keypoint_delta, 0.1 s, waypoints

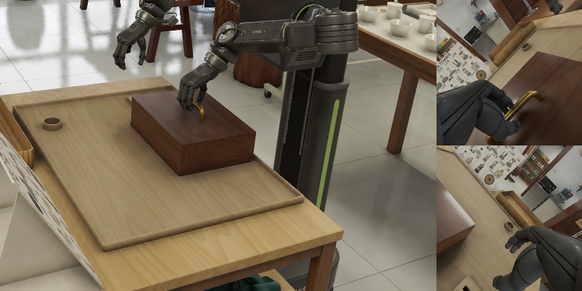R -187 664 1743, 0 100 0, -77 0 -64, 48, tips 12 9 104, 20 69 105, 6 69 105, -8 33 55, -18 32 50. L -10 693 1559, 0 100 0, 91 0 41, 15, tips 12 -24 104, 18 -52 105, 4 -52 104, -11 -52 101, -24 -53 92. Base. Camera 1614, 4 46 89, 100 -9 0

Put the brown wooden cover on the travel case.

R501500500496501495502500503t500499500i500500500m500499500r500500500l500500500 L510480490519500508481500492t500509501i500488501m500489501r500489501l500486500 B500500500
